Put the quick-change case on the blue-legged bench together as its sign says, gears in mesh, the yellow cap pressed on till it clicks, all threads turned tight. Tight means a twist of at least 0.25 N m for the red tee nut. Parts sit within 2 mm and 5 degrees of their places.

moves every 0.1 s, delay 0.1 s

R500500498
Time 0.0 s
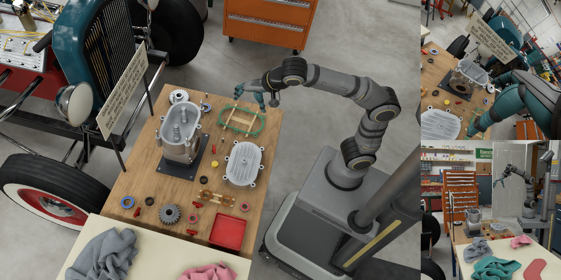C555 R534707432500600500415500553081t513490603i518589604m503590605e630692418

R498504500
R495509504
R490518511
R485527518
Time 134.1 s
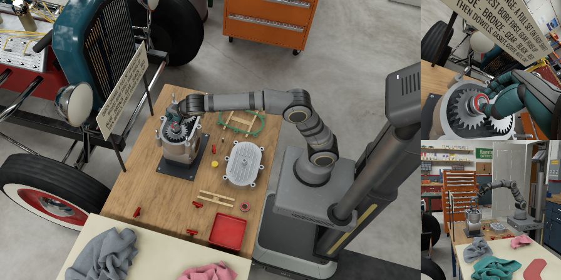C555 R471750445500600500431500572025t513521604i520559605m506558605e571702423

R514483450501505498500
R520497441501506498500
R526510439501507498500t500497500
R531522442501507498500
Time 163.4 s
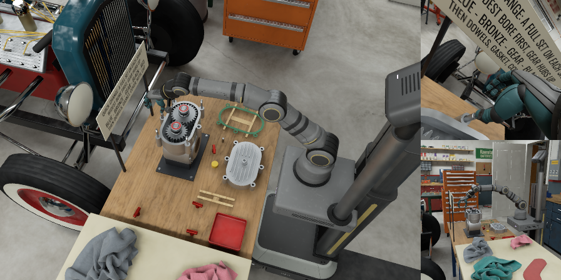C555 R449755465492600504410491543042t512512605i520567605m505566606e556717437

R501518498
R500521499
R500524499
R500522499
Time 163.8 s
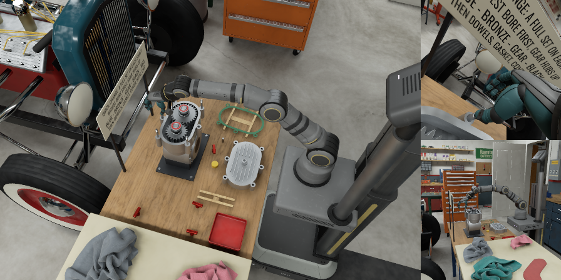C555 R449759465491600504410490543042t513512604i520567605m505566606e556718437

R500519499
hold
hold
R500511499
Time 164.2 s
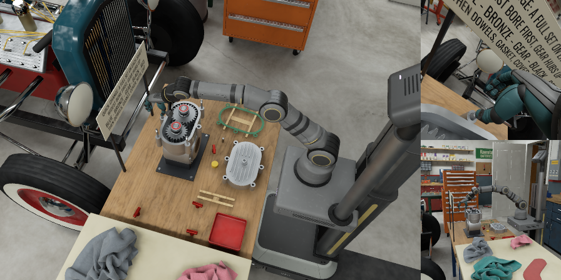C555 R450759465491600503410491543041t513513604i520567605m505566606e555718437

R501503499t500503501i500497500m500496500
R502490500t500505501i500495500m500494500
R505476501
R517465507501499502500t500505500i500495500m500494499
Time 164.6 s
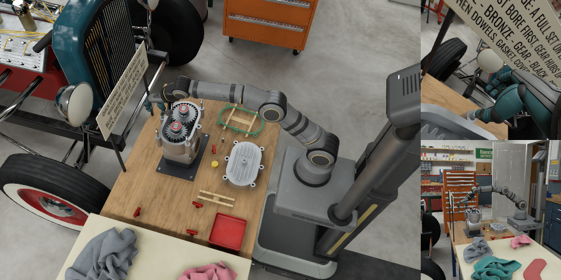C555 R450759465493600503410492543037t513514605i520565605m505563606e555718437

R531463513t500505500i500495500
R545474522501498500500i500495500
R553484528501498500500t500504499i499499500m500498500
R558496531500498500500t500501500i500498500m500499500
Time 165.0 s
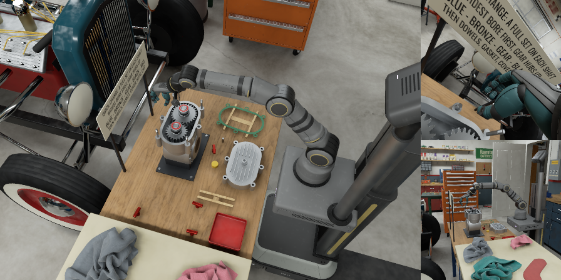C555 R457748470491600504410490542026t513520605i520559605m505558605e563710438

R559505533500498500500
R558514533500498500500
R556521533500498499500
R555526532500497499500
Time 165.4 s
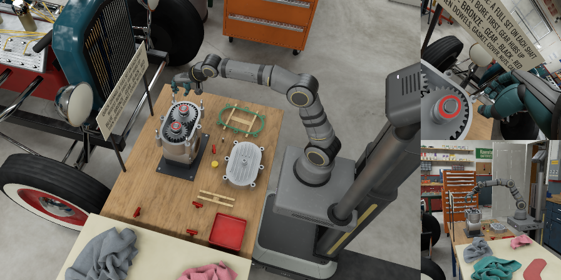C555 R476748481490599504409490540023t513521605i520557605m505557605e579701439

R553530532
R551533531500497500500
R550536531500497500500e519501518
R549538531500497500500
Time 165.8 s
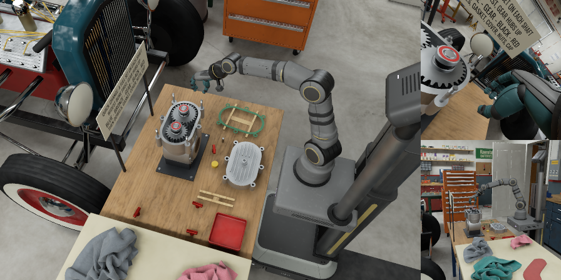C555 R494758493491600503408490537023t513521605i520557605m505557605e589697440

R548539531500497500500
R547540531500496500500
R546540531501496500500
R547541532501496500500
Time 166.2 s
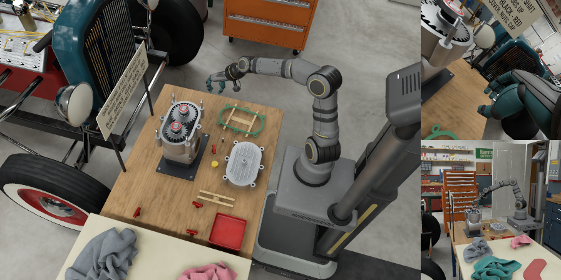C555 R509771504490599503406490534023t513521605i520557605m505557605e595698446

R546539531501496500500
R543536529500496500500
R538531526500497500500
R530524520500497500500
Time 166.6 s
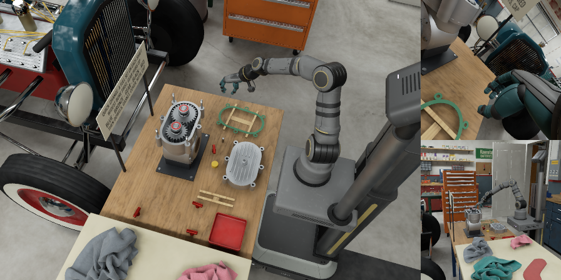C555 R524784515490599503405490529023t513521605i520557605m505557605e602702457

R523518513
R513510507
hold
hold
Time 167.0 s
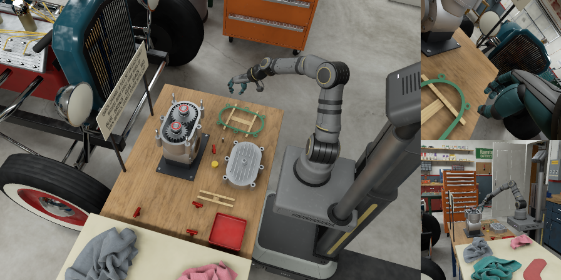C555 R532791521490599502404490527023t513521605i520557605m505557605e607707462

R501500498
hold
hold
B500503500
B500513500
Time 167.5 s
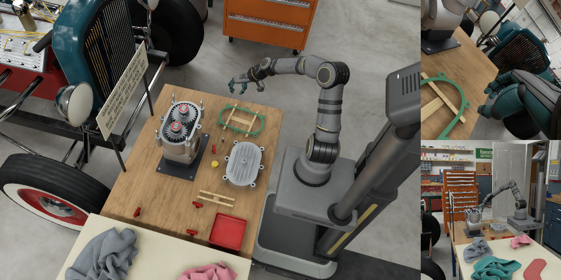C555 R532791521490599502404490527023t513521605i520557605m505557605e607707463

B501528500
B501542501
B501553501
B501560501
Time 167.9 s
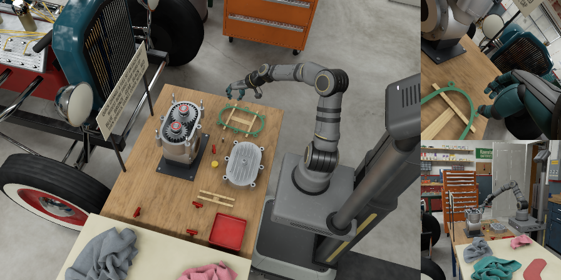C555 R528791509490599502404490527023t513521605i520557605m505557605e604707453

B501564501
B501563501
R503500500500500500500 B502560499
B501551500
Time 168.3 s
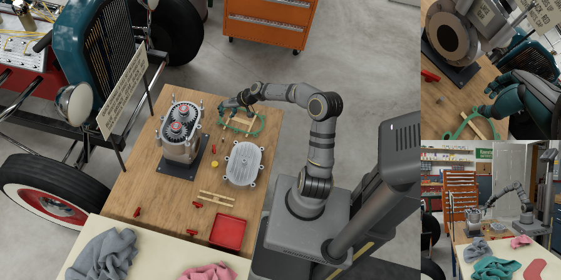C555 R520791484491600503404490526023t513521605i520557605m505557605e597707429

R504501501 B500539501
B500524501
B501510500
hold
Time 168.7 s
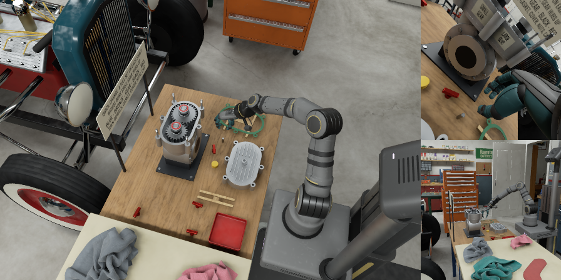C555 R517791470491600503404490526023t513521605i520557605m505557605e593707413

hold
hold
hold
hold
R502501499
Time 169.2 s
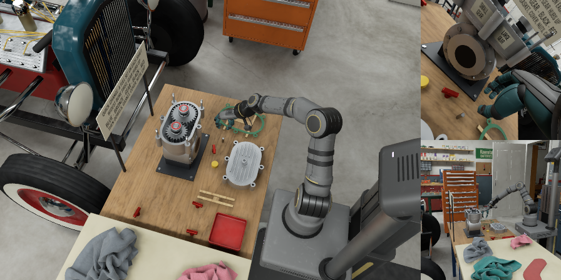C555 R517791471491600503404490526023t513521605i520557605m505557605e592707413

R502506499
R502512500
R503522501
R503529503
R503535503
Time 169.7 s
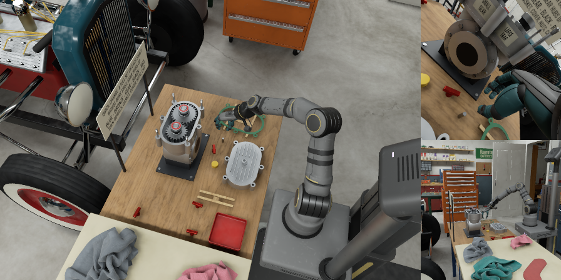C555 R517794471491600503404490526023t513521605i520557605m505557605e593708415

R503535502
R503531501
R503523500
R502513500
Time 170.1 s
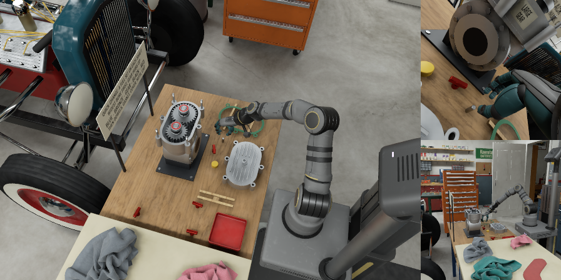C555 R517806472491600502404490526023t513521605i520557605m505557605e594715421

R502506499
hold
hold
hold
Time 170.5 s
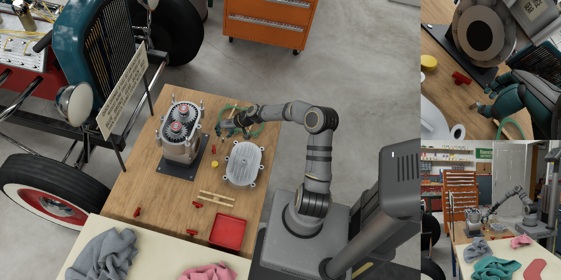C555 R518809473491600503404490526023t513521605i520557605m505557605e595717423

hold
hold
R501501500
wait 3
R502508499500501500500
R502516499
R502522499
R501521499t500503500i500497500m500498500
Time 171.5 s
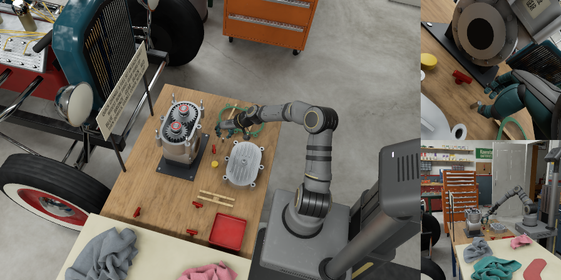C555 R518811473491600503404490527023t513521605i520557605m505557605e595718424

R501516499t500506500i500495500m500496500
hold
Rt500506500i500495500m500496500
Rt500505500i500495500m500496500
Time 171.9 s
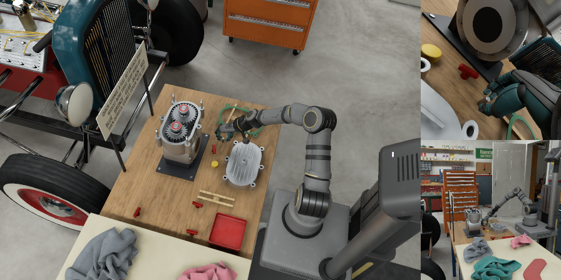C555 R517817473491600503404490527016t513525605i520553605m505554605e595722426

Rt500505500i500495500m501496500
Rm501495500
Rt500505498i499498499m500498499
Rt500508497i499496498m500497498
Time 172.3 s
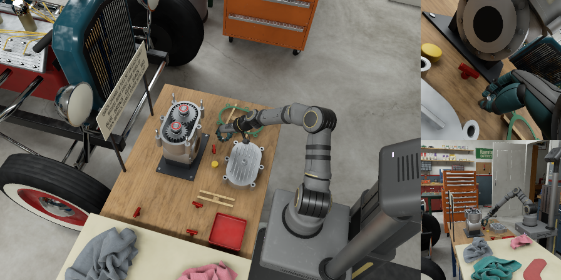C555 R517817473491600503404490527006t513530605i520548606m506549605e595722426

Rm499498499
hold
Rm500497499
hold
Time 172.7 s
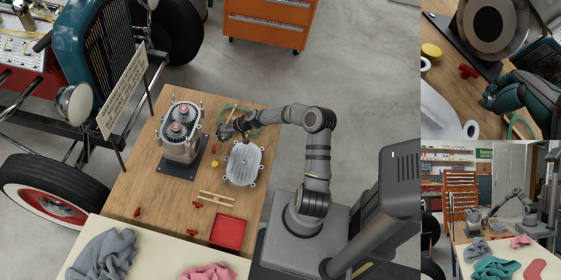C555 R517817473491600503404490527003t513533604i520547604m505549605e595722426

R502495499i499498500
R502487499
R501473499
R500461498
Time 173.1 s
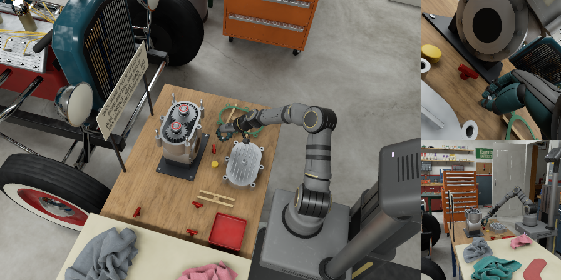C555 R518815473491600503404490527002t513533604i520547605m506549605e595721426

R499449496
R498441494
R496437493
R494435493
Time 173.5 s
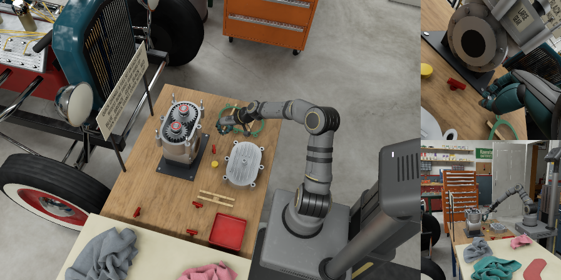C555 R517800472491600503404490527003t513533604i520547605m506549605e593711418

R490436492
R486437490
R481440486
R476443481
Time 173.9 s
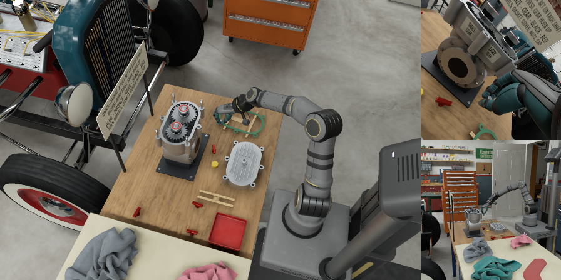C555 R514778470491600503404490527003t513533604i520547605m506549605e590702406

R469450475
R465458471
R463471468
R466483469
